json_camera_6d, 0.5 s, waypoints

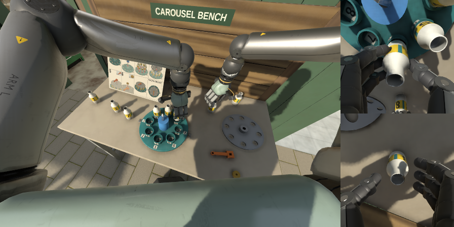R 260 -70 661, -1 58 81, -94 28 -21, 54, tips 0 -36 145, 23 35 146, 0 35 146, -23 34 146. L 42 -9 603, 3 60 80, -23 -78 59, 36, tips 0 26 145, 23 -21 146, 0 -28 147, -23 -19 145. Base. Camera 586, 0 -58 -81
{"right": {"position": [0.260, -0.070, 0.661], "rotation": [0.346, 0.765, -0.544, -0.938, 0.278, -0.206], "gripper": 0.054, "thumb": [0.000, -0.036, 0.145], "index": [0.023, 0.035, 0.146], "middle": [0.000, 0.035, 0.146], "ring": [-0.023, 0.034, 0.146]}, "left": {"position": [0.042, -0.009, 0.603], "rotation": [-0.974, 0.196, -0.116, -0.227, -0.776, 0.588], "gripper": 0.036, "thumb": [0.000, 0.026, 0.145], "index": [0.023, -0.021, 0.146], "middle": [0.000, -0.028, 0.147], "ring": [-0.023, -0.019, 0.145]}, "base": [0.000, 0.000, 0.000]}

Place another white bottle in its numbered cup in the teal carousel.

{"right": {"position": [0.261, -0.053, 0.685], "rotation": [0.346, 0.765, -0.543, -0.938, 0.280, -0.203], "gripper": 0.054, "thumb": [0.000, -0.036, 0.145], "index": [0.023, 0.035, 0.146], "middle": [0.000, 0.036, 0.146], "ring": [-0.023, 0.035, 0.146]}, "left": {"position": [0.042, 0.002, 0.618], "rotation": [-0.974, 0.196, -0.117, -0.227, -0.777, 0.588], "gripper": 0.021, "thumb": [0.000, 0.019, 0.144], "index": [0.023, -0.019, 0.145], "middle": [0.000, -0.019, 0.145], "ring": [-0.023, -0.019, 0.145]}, "base": [0.000, 0.000, 0.000]}
